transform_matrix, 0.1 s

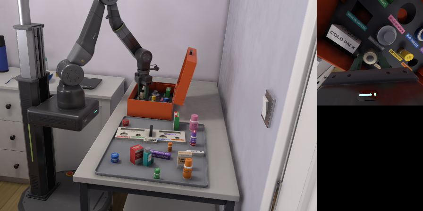R 400 207 891, 2 1 -100, 77 -63 1, 47. Camera 800 -1412 1511, -17 91 -38, 98 21 6
matrix: 0.632 0.775 0.019 0.400 0.775 -0.632 0.014 0.207 0.022 0.006 -1.000 0.891; gripper: 0.047

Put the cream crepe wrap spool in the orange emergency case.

matrix: 0.632 0.775 0.019 0.400 0.774 -0.632 0.015 0.207 0.023 0.005 -1.000 0.891; gripper: 0.051
